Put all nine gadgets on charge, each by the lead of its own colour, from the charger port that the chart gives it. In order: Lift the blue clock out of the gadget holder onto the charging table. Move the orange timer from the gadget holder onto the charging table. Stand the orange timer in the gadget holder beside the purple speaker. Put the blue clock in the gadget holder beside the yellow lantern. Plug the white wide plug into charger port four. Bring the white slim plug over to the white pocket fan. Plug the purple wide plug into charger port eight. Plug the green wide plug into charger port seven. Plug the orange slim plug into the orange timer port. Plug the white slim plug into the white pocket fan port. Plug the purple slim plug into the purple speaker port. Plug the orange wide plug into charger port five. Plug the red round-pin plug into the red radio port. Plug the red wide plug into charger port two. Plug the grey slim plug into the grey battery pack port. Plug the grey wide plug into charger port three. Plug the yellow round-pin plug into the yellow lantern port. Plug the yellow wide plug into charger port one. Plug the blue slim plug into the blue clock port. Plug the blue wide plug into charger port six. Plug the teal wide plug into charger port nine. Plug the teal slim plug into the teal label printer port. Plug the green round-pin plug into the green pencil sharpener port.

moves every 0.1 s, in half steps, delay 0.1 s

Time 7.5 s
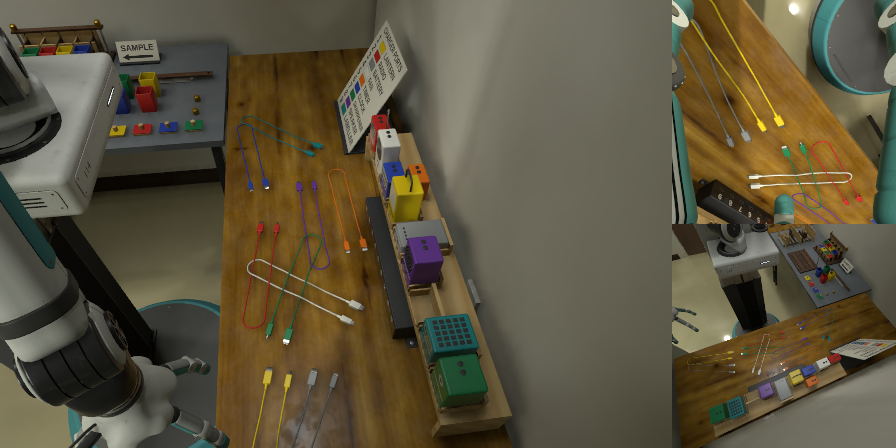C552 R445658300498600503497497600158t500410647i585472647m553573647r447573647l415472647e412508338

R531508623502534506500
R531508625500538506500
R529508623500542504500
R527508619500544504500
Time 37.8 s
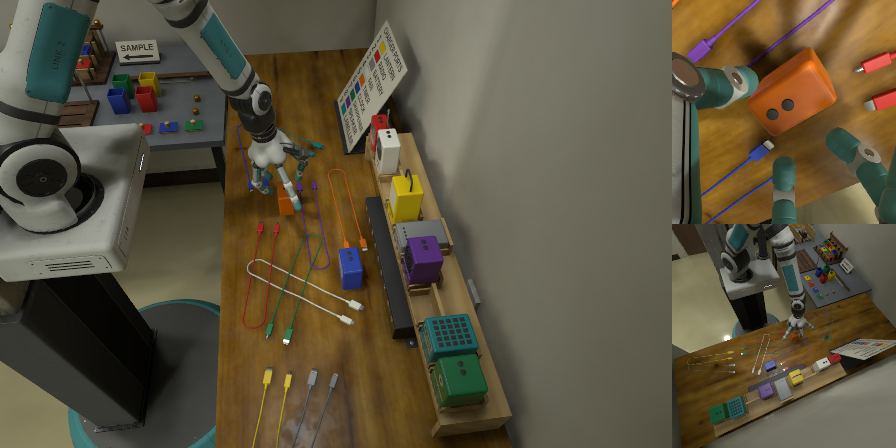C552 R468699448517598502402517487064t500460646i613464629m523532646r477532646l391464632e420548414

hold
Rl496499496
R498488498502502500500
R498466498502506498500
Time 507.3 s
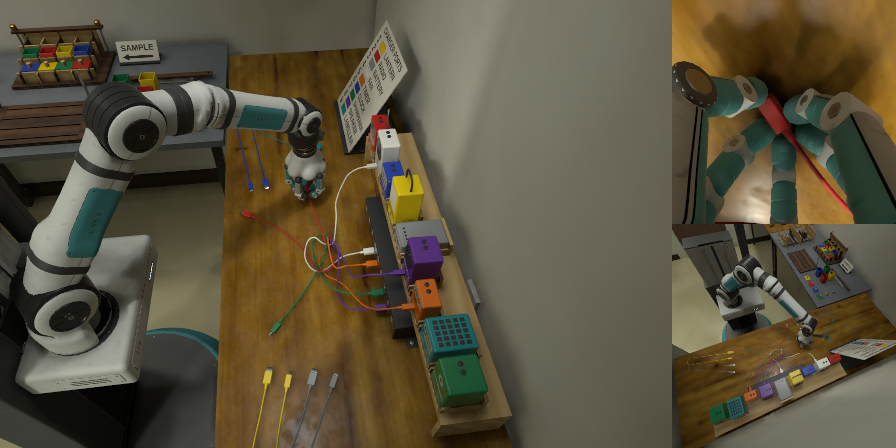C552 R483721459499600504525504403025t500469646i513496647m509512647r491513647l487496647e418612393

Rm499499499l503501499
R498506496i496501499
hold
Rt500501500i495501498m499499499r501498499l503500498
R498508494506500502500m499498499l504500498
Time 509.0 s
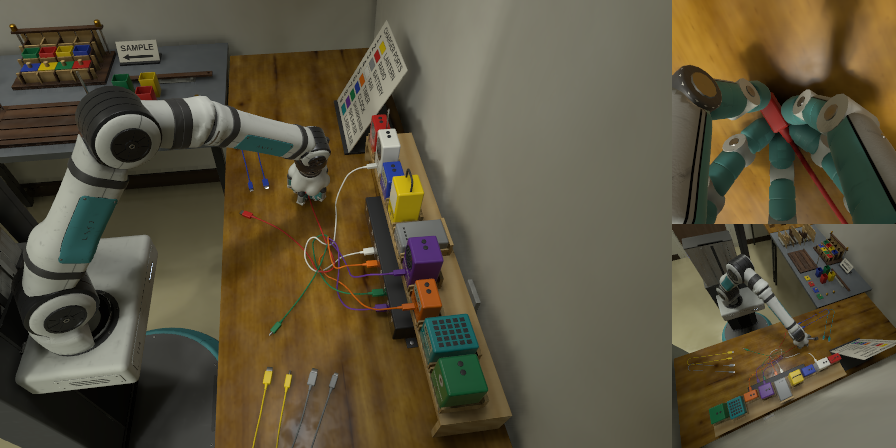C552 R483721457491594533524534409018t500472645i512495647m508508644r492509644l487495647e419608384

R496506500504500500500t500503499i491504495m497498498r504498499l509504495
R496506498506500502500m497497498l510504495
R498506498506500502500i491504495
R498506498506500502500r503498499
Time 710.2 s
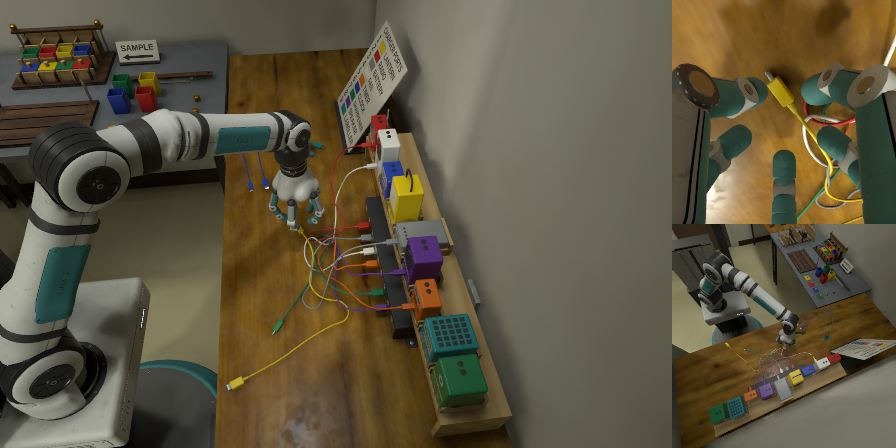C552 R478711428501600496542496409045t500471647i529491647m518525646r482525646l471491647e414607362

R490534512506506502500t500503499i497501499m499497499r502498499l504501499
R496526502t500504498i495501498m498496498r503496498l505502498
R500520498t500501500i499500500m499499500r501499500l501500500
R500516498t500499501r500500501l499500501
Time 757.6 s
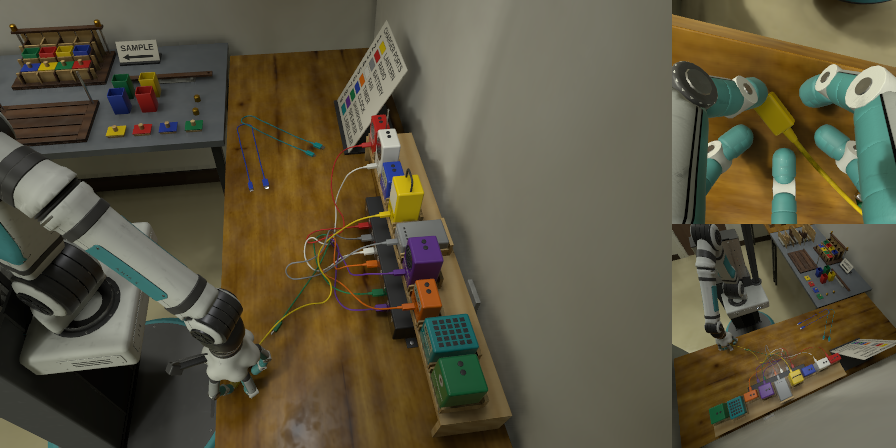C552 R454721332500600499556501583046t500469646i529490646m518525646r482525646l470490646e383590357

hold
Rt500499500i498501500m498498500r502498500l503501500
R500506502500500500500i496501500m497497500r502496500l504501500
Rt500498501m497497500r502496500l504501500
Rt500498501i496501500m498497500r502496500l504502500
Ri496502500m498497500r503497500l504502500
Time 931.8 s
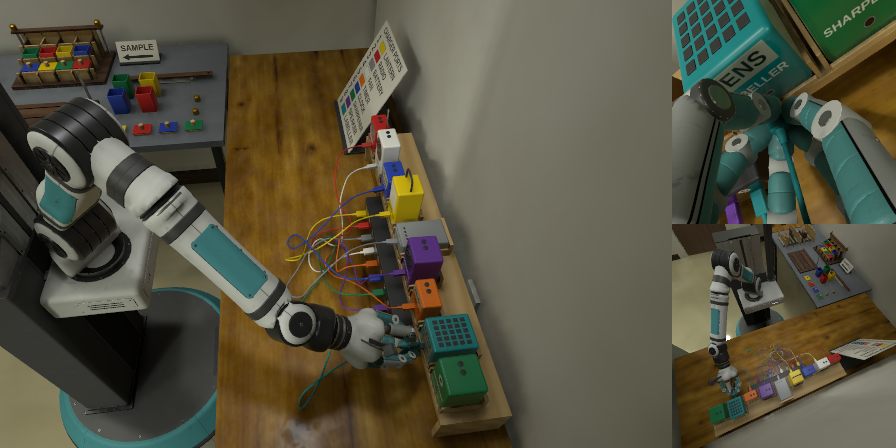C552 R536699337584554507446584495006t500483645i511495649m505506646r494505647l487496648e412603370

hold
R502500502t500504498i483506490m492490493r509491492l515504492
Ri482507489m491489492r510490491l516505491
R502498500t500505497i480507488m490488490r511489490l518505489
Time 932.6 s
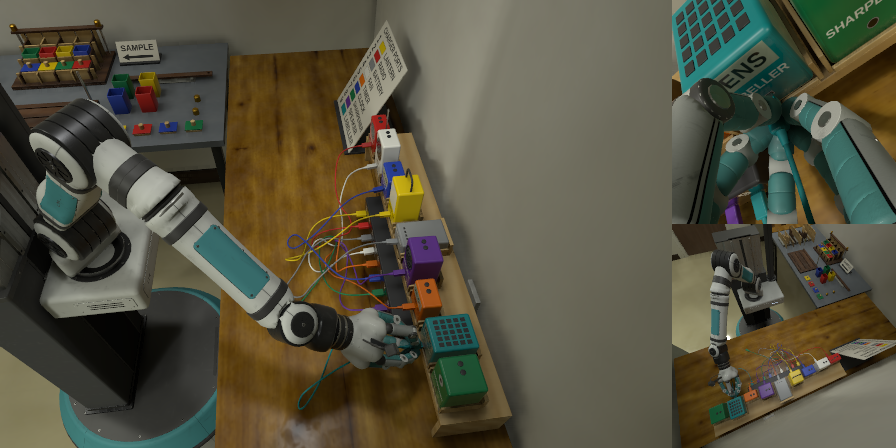C552 R537699337584554507446584495006t500483644i510495649m505506646r494505647l488497647e412604370

R502498500
hold
hold
R502498502
hold
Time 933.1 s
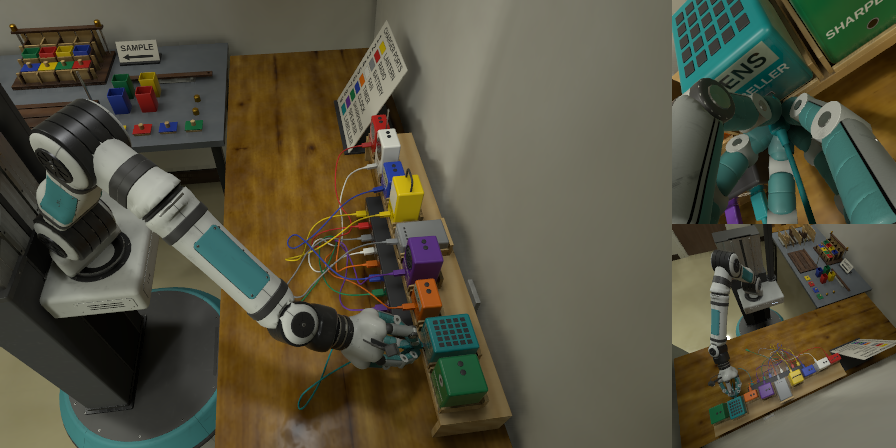C552 R537699337584554507446584495006t500483644i510495649m505506646r494505647l488497647e412604370

R504496500
hold
hold
hold
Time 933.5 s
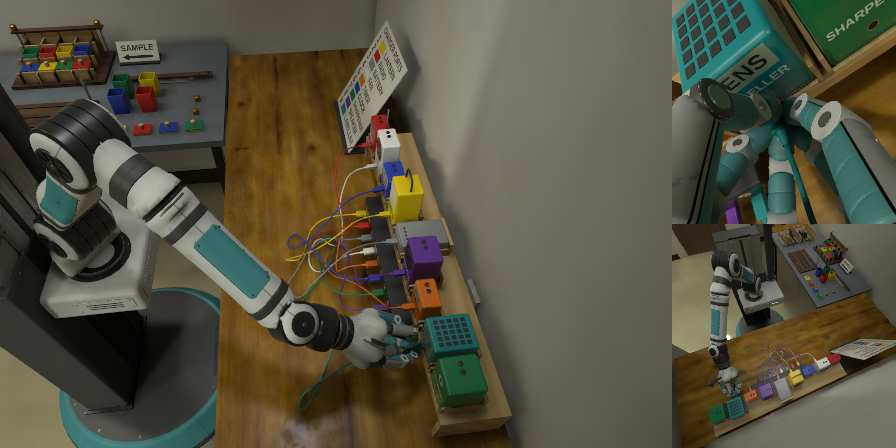C552 R537699337584554507446584495006t500483644i510496649m505506646r494505647l488497647e412604370

R504498502t500509496i473509481m487483485r514483485l524505484
Rt500511494i470510477m485480482r516481481l527506481
R506498502r517480481
Rm485480481
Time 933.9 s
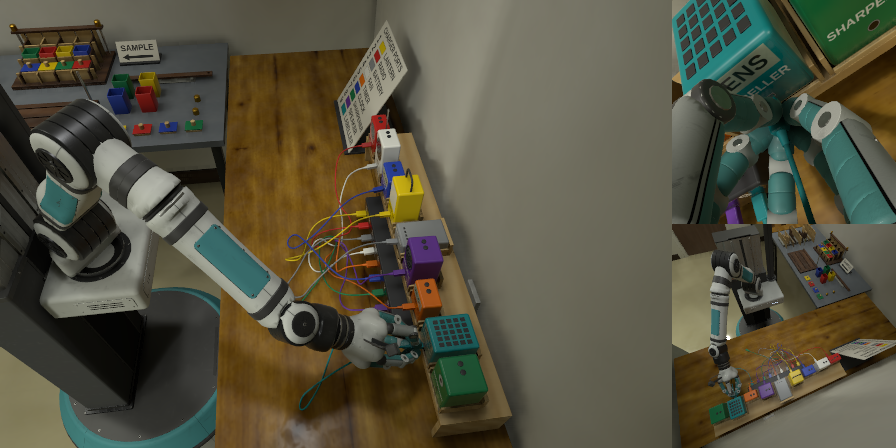C552 R538699337584554507446584495004t500484644i510496649m505505646r494504646l488497647e412604370

R508500502l527506481
Rr517481481
hold
R506498502
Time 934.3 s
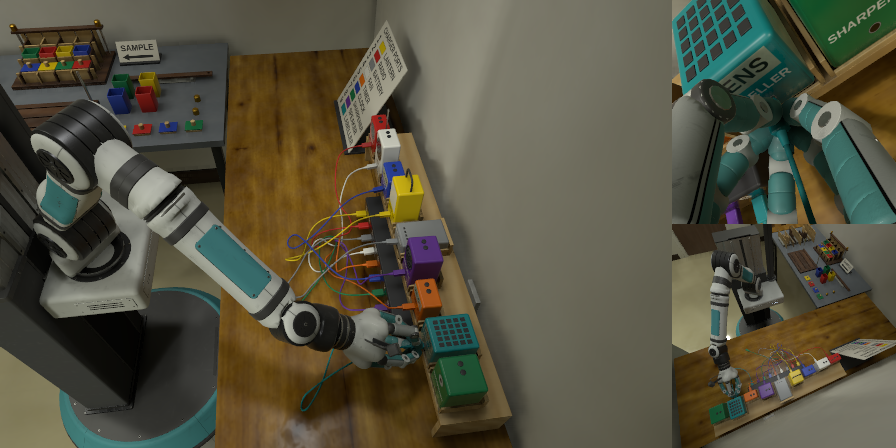C552 R538699337584554507446584495004t500484643i510496649m505505646r494504646l488498647e413604370

hold
hold
R508500502t500512493i468511475m484479480r518480479l529505479
R510500504t500513492i467511473m483478478r519479478l531506477
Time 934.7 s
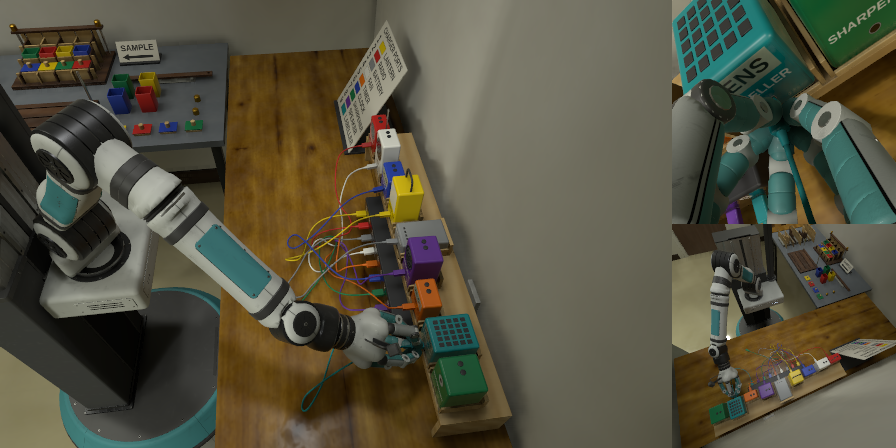C552 R538699337584554507446584495004t500485643i510496649m505505646r495504646l488498647e413604370

R512500504r519478478
R512500504
hold
Ri466509473m482478478l531504478
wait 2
R508500504
R506500506
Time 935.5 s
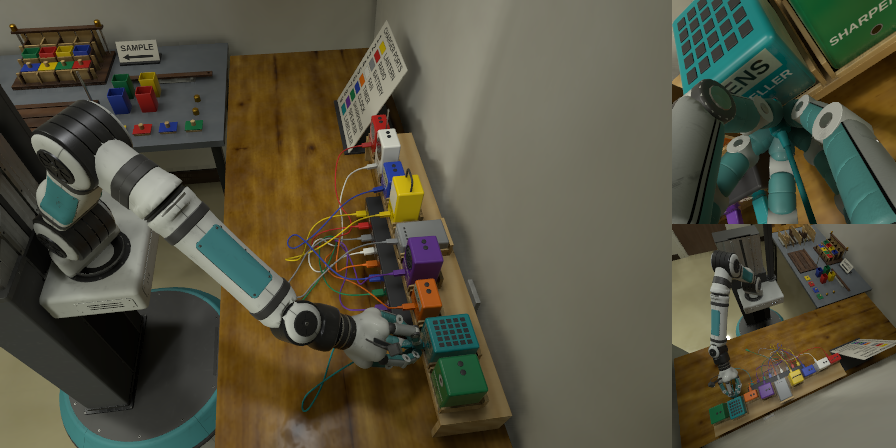C552 R538698337584554506446584495003t500485643i510497648m505505646r495504646l488498647e413604370

hold
R508500506
R510500506
R512500506t500512494i466508473
hold
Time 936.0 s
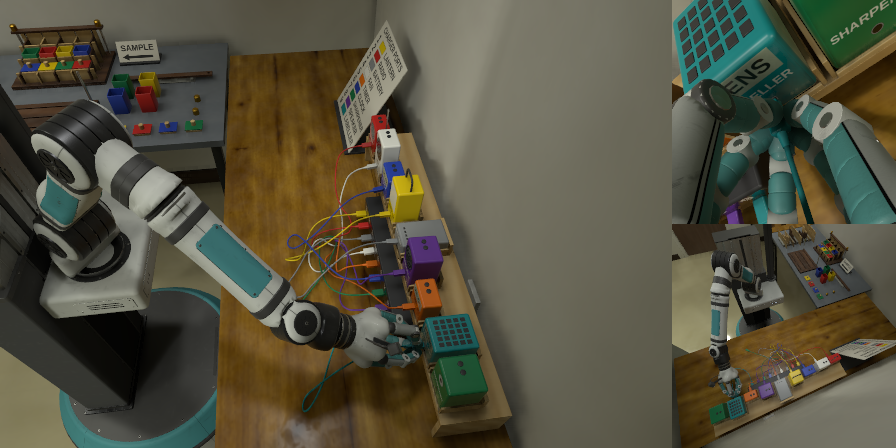C552 R538698337584554506446584495003t500485643i510497648m505505646r495504646l488498647e413604370

R514500506
hold
hold
Rt500512493i465507472r520479477
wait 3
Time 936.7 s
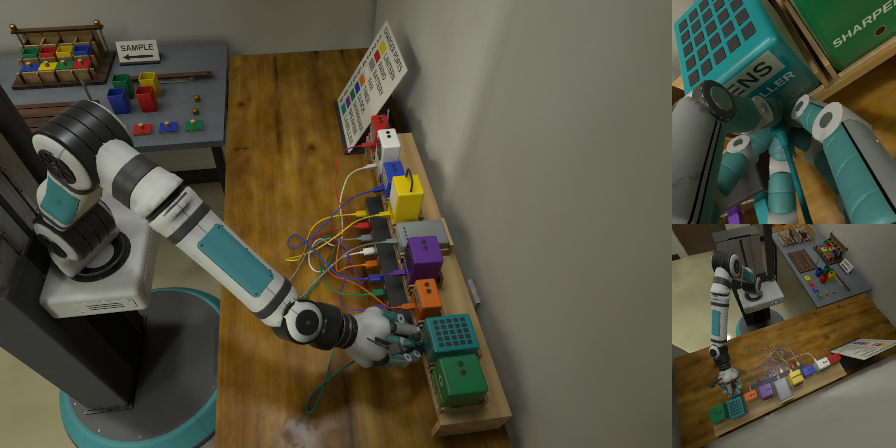C552 R539698338584554506446584495003t500485643i510497648m505505646r495504646l488498647e413604370

R512502506
hold
hold
R506500504
R500500502
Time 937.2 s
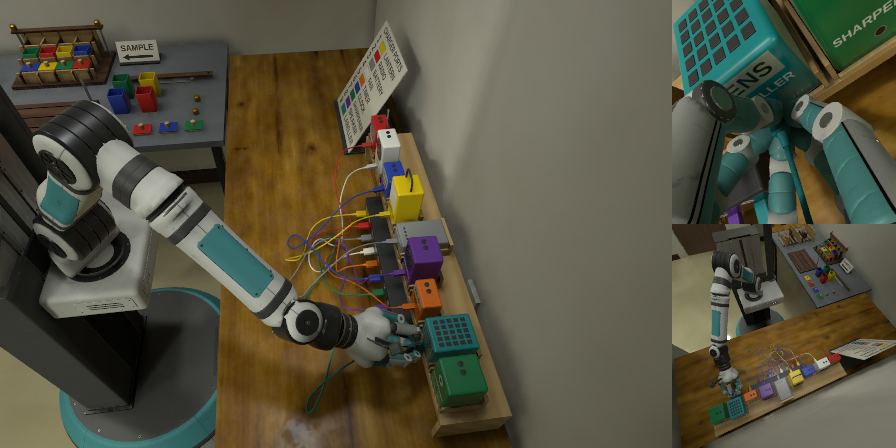C552 R539699338584554506446584495003t500485643i510497648m505505646r495504646l488498647e413604370

R498500500
R496500502
R494500502
hold
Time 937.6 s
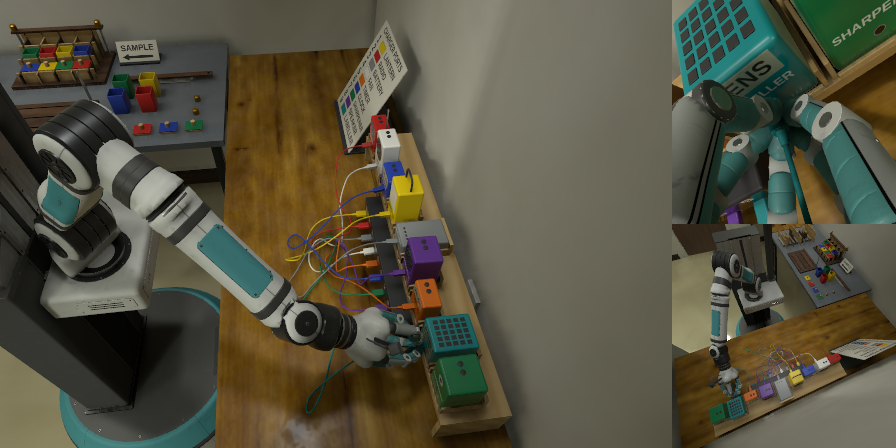C552 R539699338584554507447584495004t500484644i510496648m505504646r494504646l488497647e413604370

hold
R498500500
R502500502t500510494i472506480m487483484r515484484l525504484
Rt500503498i490502494m495494495r506494495l509502495
R500498500t500499500i500501500m501500500r500501500l499500500
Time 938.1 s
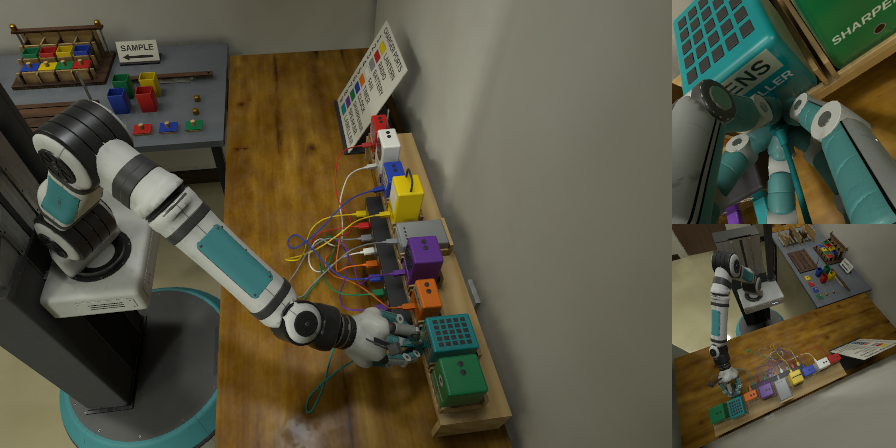C552 R539699338584554507447584495004t500484644i510495649m505505646r494504646l488497647e413604370

R498496500i500501500
R496490500
R492482500i499500499m499499499r501499499
R488472498t500499500i499500499m500499499r500499499l500499500
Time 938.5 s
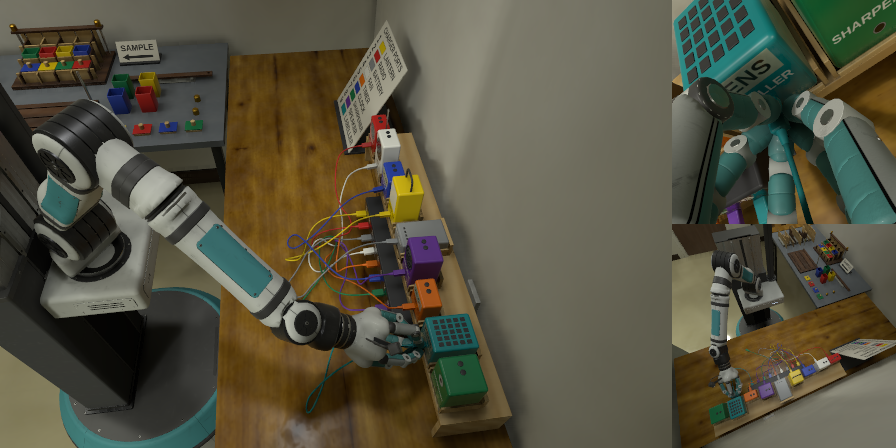C552 R538698338584554507446584495009t500482644i513495650m506507647r493506647l486497648e412603371

R484460498t500495500i503499498m502503499r498503499l496498499
R480454497t500489501i508498498m507509499r495510498l488495498
R486466500t500487502i515496497m511515498r491515497l488495499
R494488500t500491502i512497499m510515499r491515498l491497500
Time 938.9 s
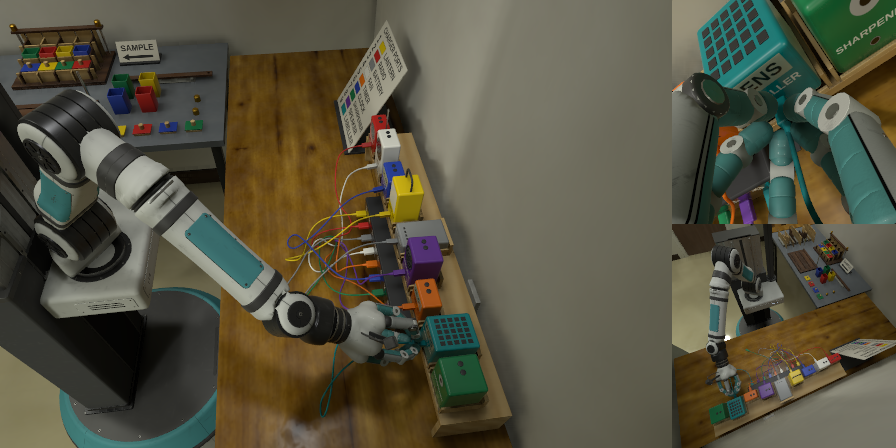C552 R535690337584554507447584495028t500473645i519493647m512515646r488515645l478493646e407600373

Ri507498500m505508501r495508501
Rt500500501m501502502r499502502
Rt500502500m499499501
hold
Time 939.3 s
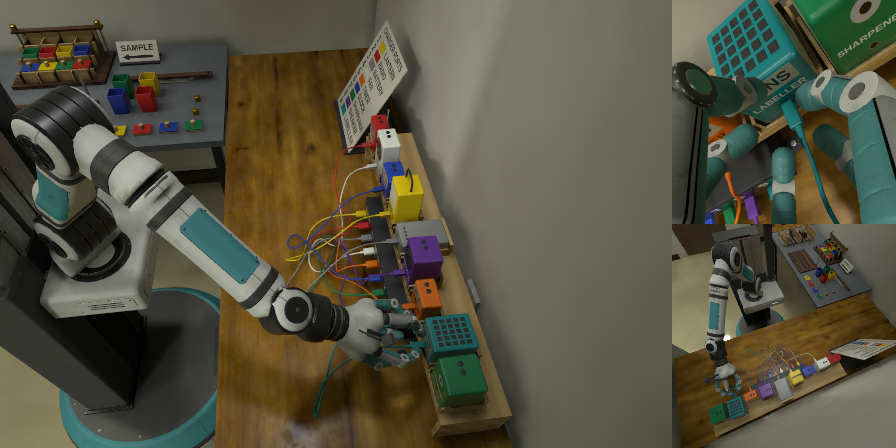C552 R535690337584554507446584495042t500469646i526491647m517523647r483523647l474492646e407600373

Rt500503500m499499500r501499500
R486498500496498500500t500496500i505499500m502504500r497504500l495498500
R464498499492494500500t500495500i507498500m503505500r496505500l494498500
R448498501480484501500
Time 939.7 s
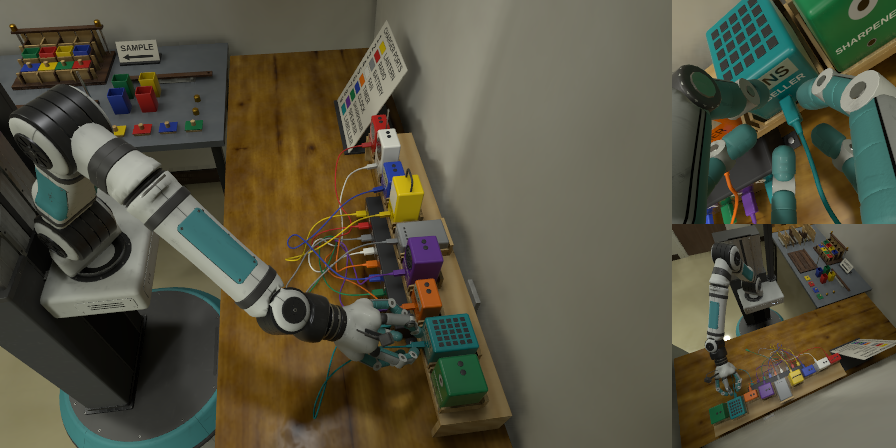C552 R532690337584554507446584491047t500468646i529490647m518525647r482525647l471491646e405599373

R442498501464470503500i503499500
R442498503452460505500m501501500
R448498503450456505500
R454498505450454505500
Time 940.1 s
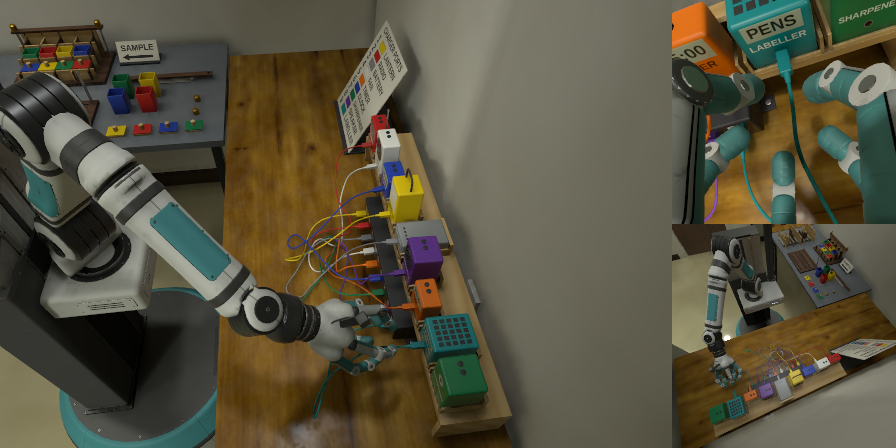C552 R518690338579560511454570446052t500466646i532489647m520527647r480527647l468490646e397596375

R458500505452454503500
R460500507454452503500
R464500509454452503500
R466500511454452503500
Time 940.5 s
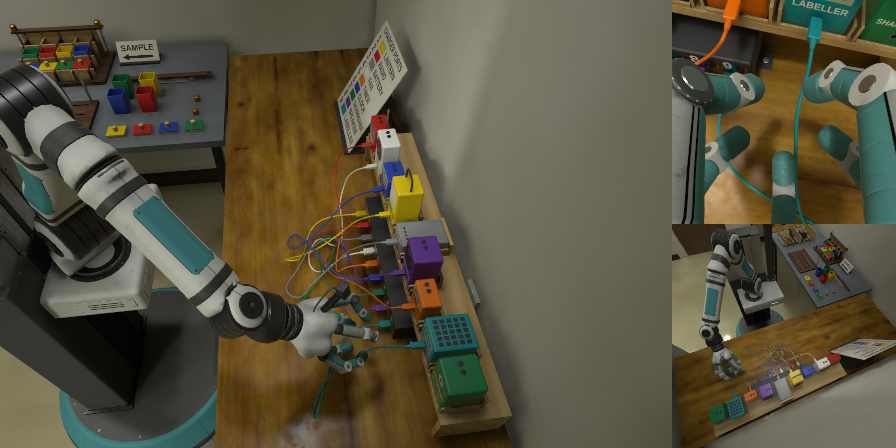C552 R511690339574565515476547415052t500466646i532489647m520527647r480527647l468490646e393594377

R468500511456450503500
R468500513456448503500
R470502515458448503500
R472500515460448503500
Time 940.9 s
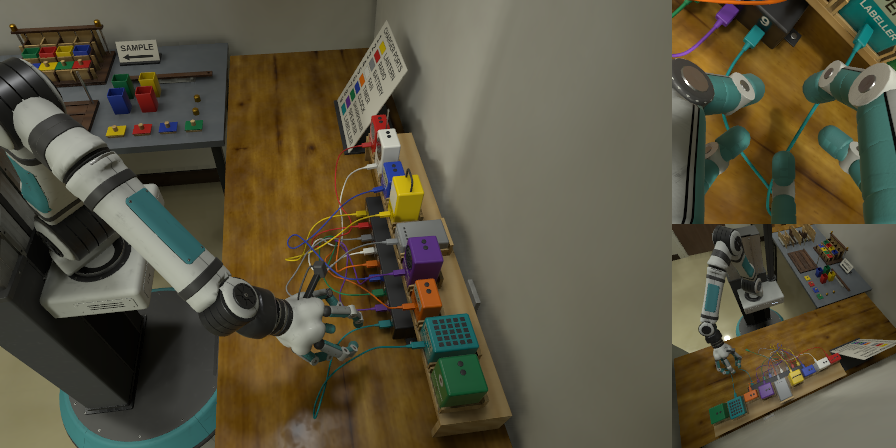C552 R504691342566573519512515402052t500466646i532489647m520527647r480527647l468490646e390593379

R474500515460448503500
R474500515460446503500
R474502517462444503500
R476502515464444501500
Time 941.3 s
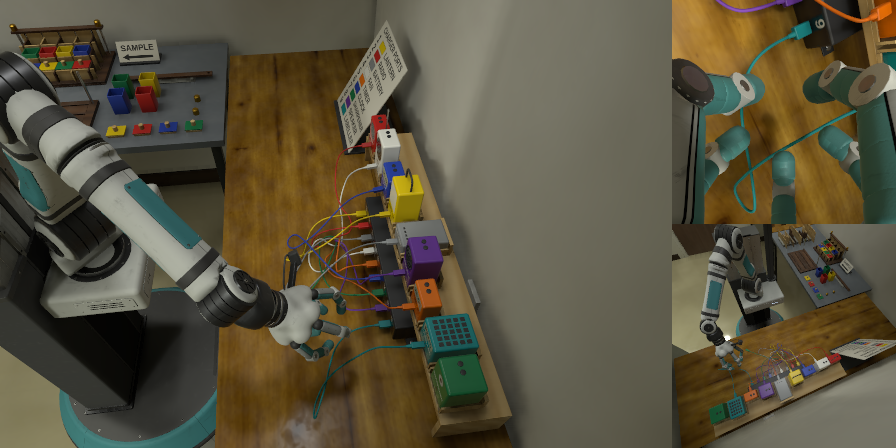C552 R498692346556580521550487415052t500466646i532489647m520527647r480527647l468490646e388592381

R476502517466444503500
R476502517466444503500
R476502519466442503500
R474502519468442505500
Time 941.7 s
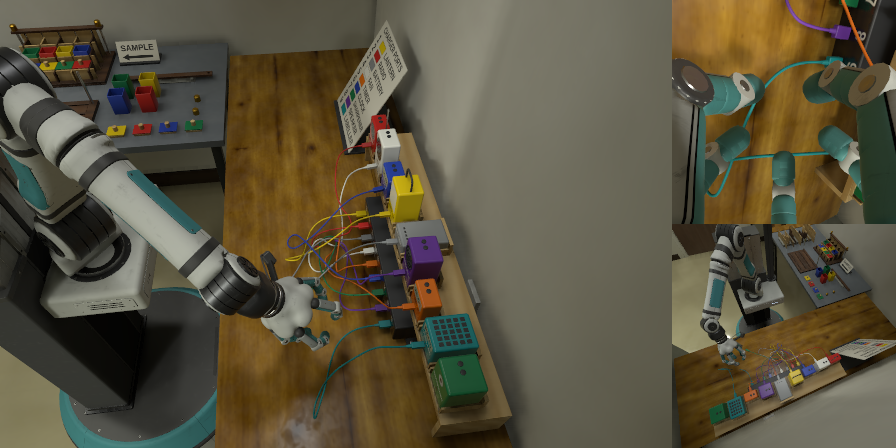C552 R492693350546586521581470450052t500466646i532489647m520527647r480527647l468490646e386591383

R474502519468442505500
R476504519470442505500
R475504521472440507500
R473506521474438507500
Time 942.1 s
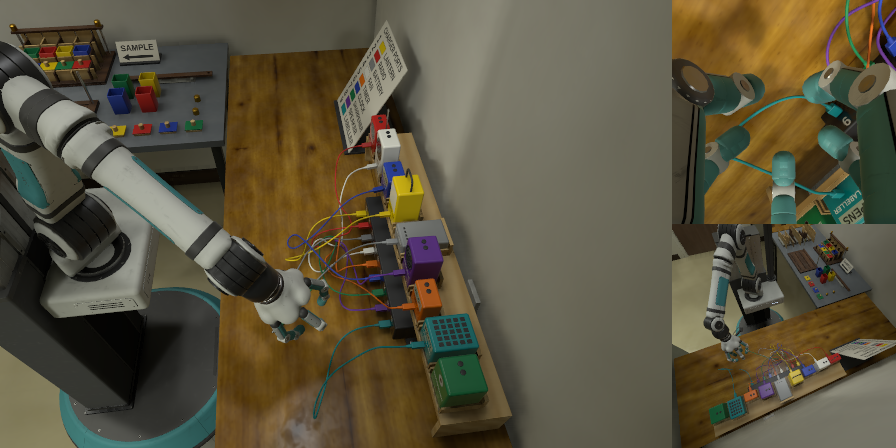C552 R486694355531593517594468504052t500466646i532489647m520527647r480527647l468490646e385591385

R474506519474440507500
R471510521476440509500
R471514523478438511500
R471522521480438513500
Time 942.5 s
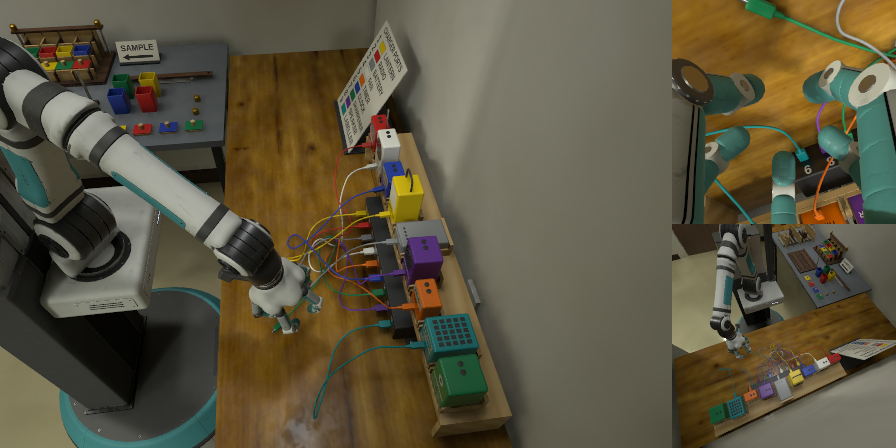C552 R480697359519597512585477547052t500466646i532489647m520527647r480527647l468490646e384591386

R472528519482438516500
R472534515486448516500
R478538511492466512500
R484530508496482506500
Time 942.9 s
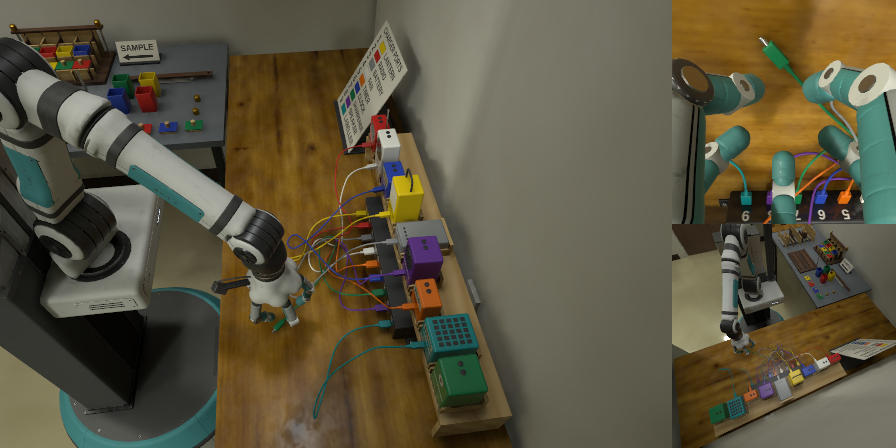C552 R474704362505600506563492577052t500466646i532489647m520527647r480527647l468490646e387591387

hold
hold
hold
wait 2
R500500498
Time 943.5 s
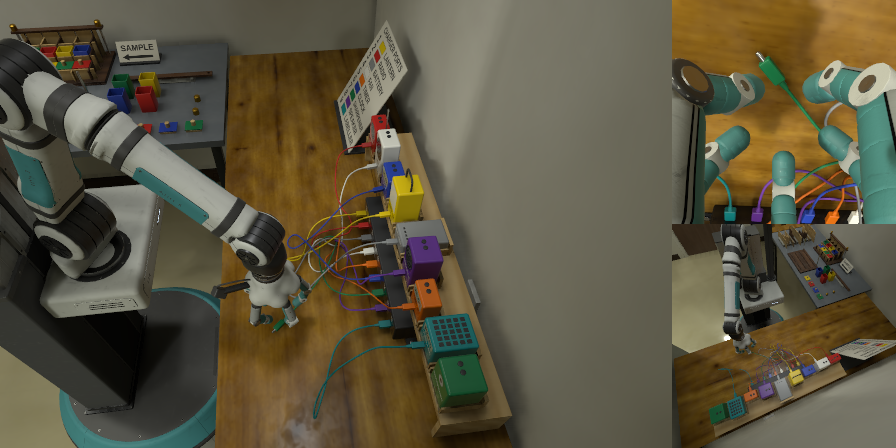C552 R473706362504600506561493579052t500466646i532489647m520527647r480527647l468490646e387591387

hold
hold
hold
R500522500494502506500i499500500m500499500r501499500
R500544500488502510500t500505498i492503497m495493497r505493497l508502497
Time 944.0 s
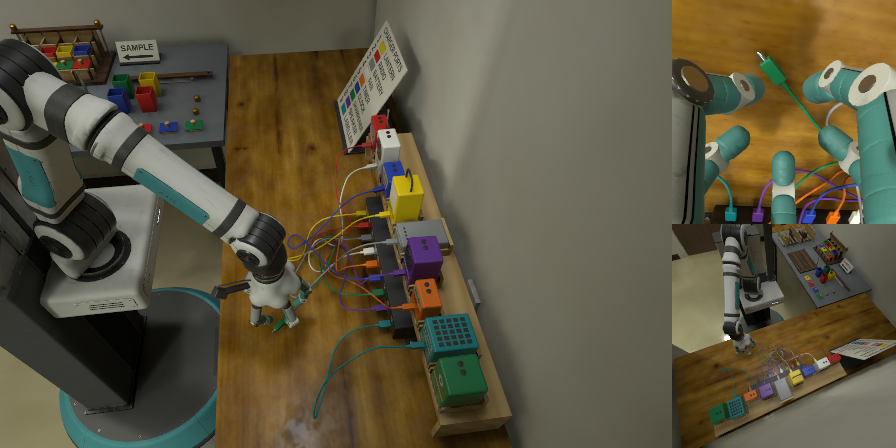C552 R473706362504600505561493579052t500466646i532489647m520527647r480527647l468490646e389592386

R502548502490502508500t500501500i498501500m499499500r501499500l501500500
R500540500t500502500i495502499m497496499r503496499l504501499
R498530500t500508497i488504495m492490495r508490495l512504495
R498520500t500499500i501500500m500501500r501500500l500500501
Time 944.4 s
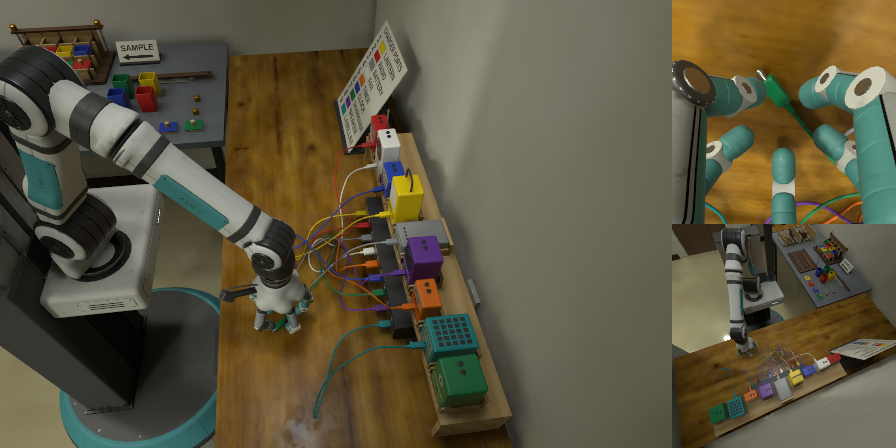C552 R474716362499600499562501578044t500469646i527491646m517523646r483523646l472491645e396594385

R498514500t500498501i506498502m503505502r497505502l495498502
R498512500
R498510500
R498508500
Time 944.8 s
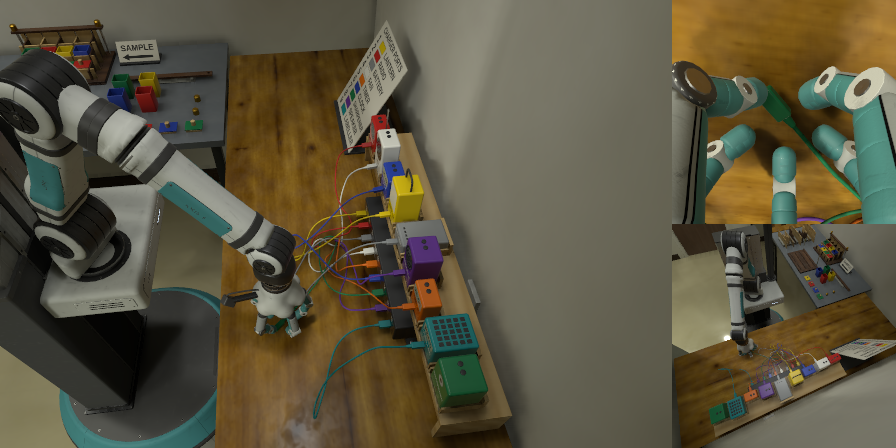C552 R474720362499600499562501578046t500468646i530491646m518525646r482525646l470490646e397594385

R498508500
R498506500t500500501
R498506500t500499501
hold
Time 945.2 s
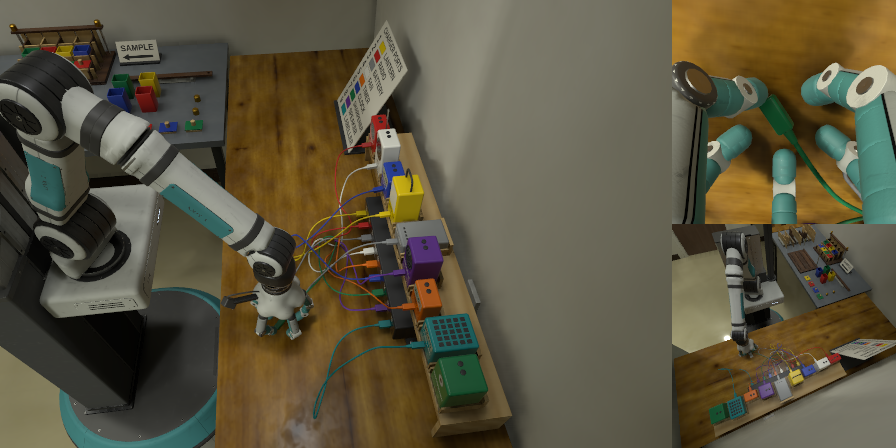C552 R474721362499600499562501578047t500469646i530490647m518526647r482526647l470490646e398594385

Rt500499501
hold
Rm501500500
hold
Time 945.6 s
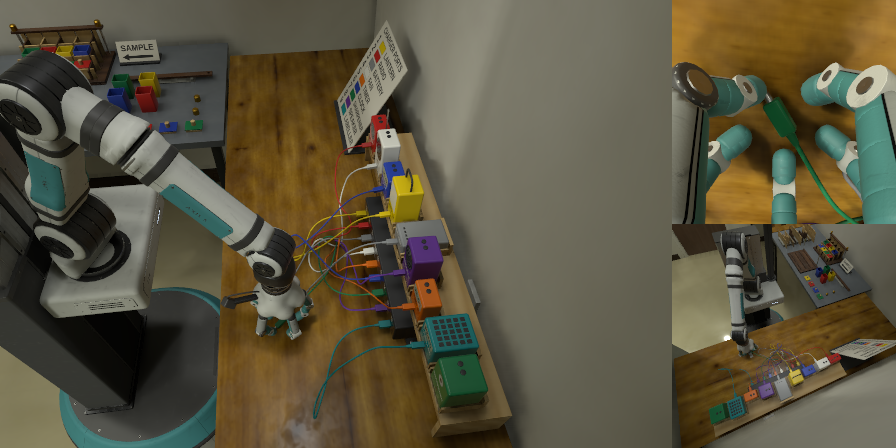C552 R474721362500600499562501578048t500468647i530490647m518526646r482526646l470490646e398594384

Rr499500500
R498498500
R498492500m501501501
R500484498t500500499m500501500
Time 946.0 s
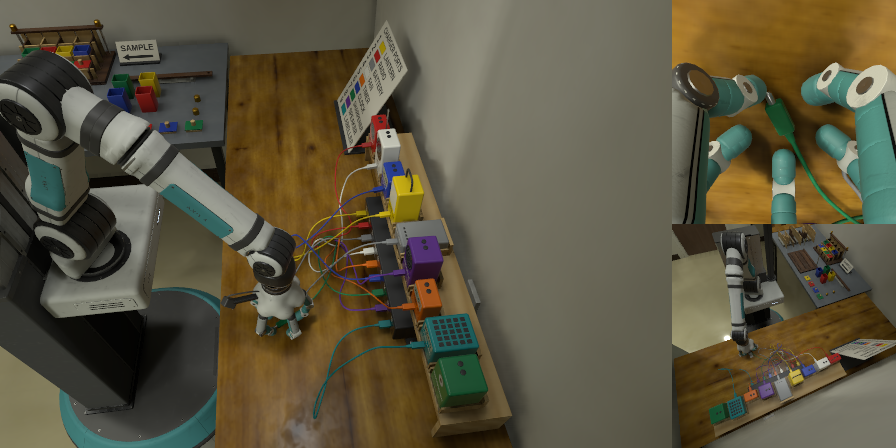C552 R474720362499600499562501578049t500467647i531490647m519526647r481526646l470490646e397594385

R500478498
R500484500
R500492500
hold
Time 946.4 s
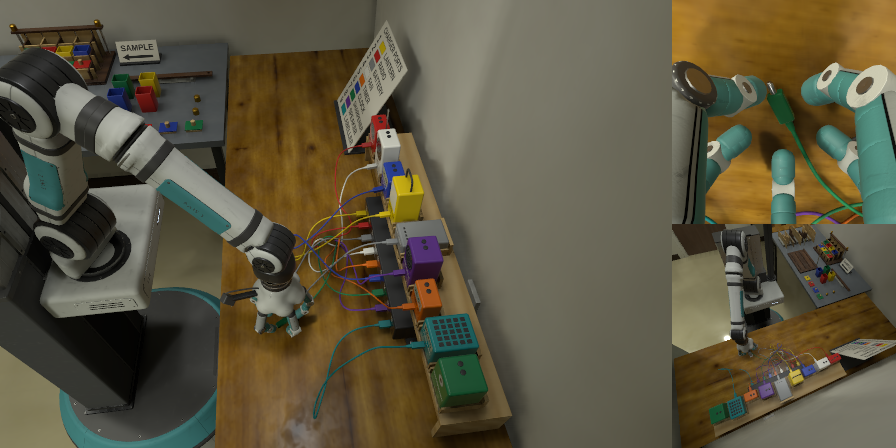C552 R474718362499600499562501578049t500468646i531490647m519526646r481526646l470490646e396594385

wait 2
R498502500
R498506500
R498510500
R498510500
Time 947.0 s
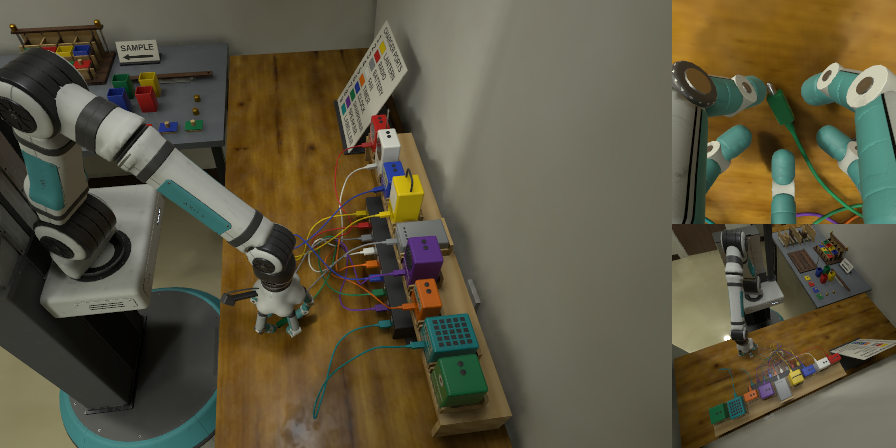C552 R474719362499600499562501578049t500468646i531490647m519526646r481526646l470490646e397594385

R498508500
R498508500
R498508500
R498508500
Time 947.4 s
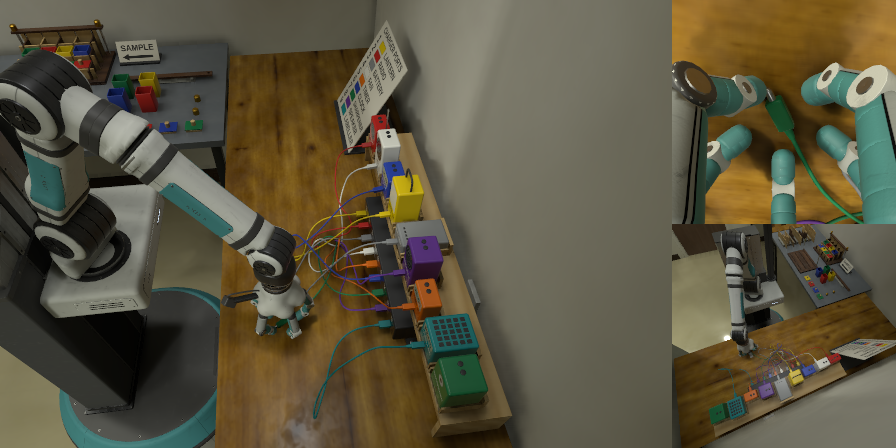C552 R474721363499600499562501578049t500468646i531490647m519526646r481526646l470490646e398594385

hold
Rr501501500
hold
Rm500500501r501501501
Rt500501500i499501500m500499500r501500500l501501500
Rt500504500i495502500m498497500r502497500l504502500
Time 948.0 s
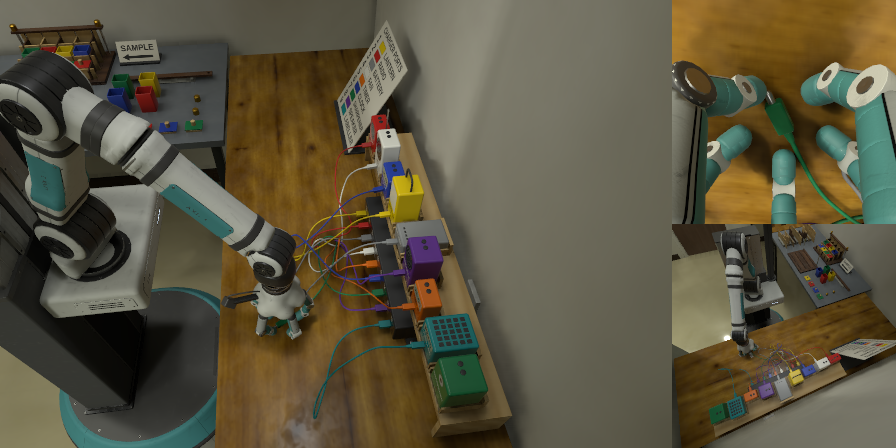C552 R474721363499600500562501578048t500468646i530490647m519526646r481526646l470490646e398594384

R498504500498500502500m497496500r503497500
Rt500504500r502497500l504501500
R498504498t500504500i495501500m498497500r502497500l504501500
Rt500504500i495501500m497497500r502497500l504501500
